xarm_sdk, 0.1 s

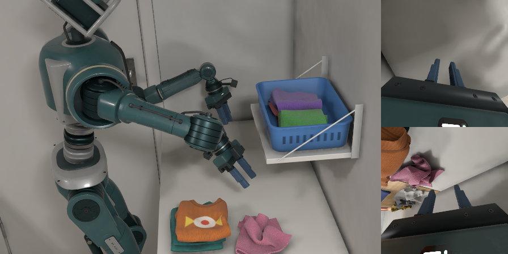R 457 -269 895, 48 -45 -76, 69 72 0, 46. L 543 180 869, 24 -28 -93, -75 -66 0, 24. Base. Camera -25 -1564 1845, 20 85 -48, 96 -27 -8
right.set_servo_cartesian([456.9, -268.8, 895.4, 179.8, 40.9, 136.3])
right.set_gripper_position(359)
left.set_servo_cartesian([543.0, 179.7, 868.6, 179.8, -21.6, -48.9])
left.set_gripper_position(185)
base.move(0.0, 0.0, 0.0)

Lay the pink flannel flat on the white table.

right.set_servo_cartesian([477.6, -290.6, 859.5, 179.6, 40.2, 134.7])
left.set_servo_cartesian([543.1, 179.5, 868.6, 179.8, -21.6, -48.9])
base.move(-0.1, 0.0, 0.0)
